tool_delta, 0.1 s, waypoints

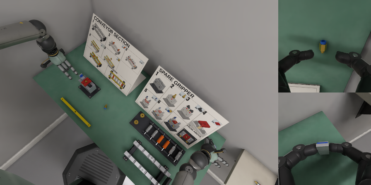R 530 858 21, 75 60 27, 34 0 -94, 16, tips 0 -20 129, 23 101 131, 0 14 130, -23 101 131. L -397 852 497, 0 100 0, -76 0 64, 36, tips 0 28 129, 23 -102 129, 0 -26 131, -23 -102 130. Base. Camera 888, 10 92 37, 99 -11 0

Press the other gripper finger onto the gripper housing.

R502500499502500500485t500506497i500493506m500490495r500493506 L501500500501500500501t500500500i500501501m500500500r500501500 B500500500
